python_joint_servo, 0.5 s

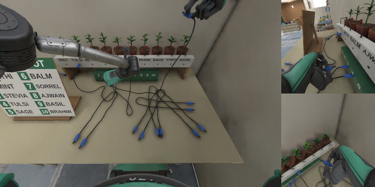R joints 120 46 -82 89 -94 93 -69, 578 -170 399, 18 56 -81, 55 -74 -39, 2, tips 19 33 107, 19 56 109, 7 45 63, -10 43 56, -22 42 51. L joints 112 14 -129 86 -103 95 2, 570 170 96, 46 17 -87, 22 -97 -7, 1, tips 18 -36 106, 19 -59 108, 7 -45 63, -10 -43 56, -22 -42 51. Torso joints 244. Base. Head 0 43. Camera 136 0 492, 64 0 -77, 0 -100 0
right.servo_j([2.086, 0.798, -1.436, 1.554, -1.640, 1.625, -1.202])
right.gripper.move(0.002)
right.move_thumb(0.019, 0.033, 0.107)
right.move_index(0.019, 0.056, 0.109)
right.move_middle(0.007, 0.045, 0.063)
right.move_ring(-0.010, 0.043, 0.056)
right.move_little(-0.022, 0.042, 0.051)
left.servo_j([1.954, 0.236, -2.244, 1.493, -1.804, 1.659, 0.030])
left.gripper.move(0.001)
left.move_thumb(0.018, -0.036, 0.106)
left.move_index(0.019, -0.059, 0.108)
left.move_middle(0.007, -0.045, 0.063)
left.move_ring(-0.010, -0.043, 0.056)
left.move_little(-0.022, -0.042, 0.051)
torso.move(0.244)
base.move(0.000, 0.000, 0.000)
head.move(0.001, 0.750)

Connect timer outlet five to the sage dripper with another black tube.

right.servo_j([2.069, 0.787, -1.496, 1.702, -1.725, 1.661, -0.950])
right.gripper.move(0.000)
right.move_thumb(0.020, 0.046, 0.100)
right.move_index(0.021, 0.044, 0.102)
left.servo_j([1.689, 0.122, -2.165, 1.294, -2.115, 1.686, -0.140])
left.gripper.move(0.000)
left.move_thumb(0.021, -0.055, 0.094)
left.move_index(0.023, -0.041, 0.095)
left.move_middle(0.006, -0.045, 0.063)
left.move_ring(-0.011, -0.043, 0.055)
